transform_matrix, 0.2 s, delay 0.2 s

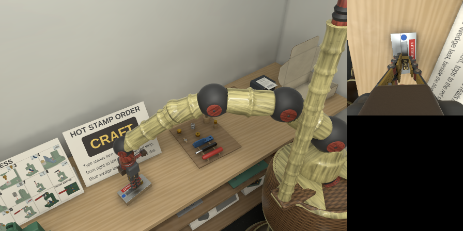R 361 703 65, 8 3 -100, 92 38 8, 19. Base. Camera -419 681 1113, 72 -20 -66, -34 -94 -9
matrix: -0.382 0.921 0.079 0.361 0.924 0.381 0.028 0.703 -0.004 0.083 -0.997 0.065; gripper: 0.019
base: 0.000 0.000 0.000

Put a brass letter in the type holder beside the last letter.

matrix: -0.383 0.923 0.037 0.363 0.924 0.382 0.011 0.701 -0.004 0.039 -0.999 0.052; gripper: 0.000
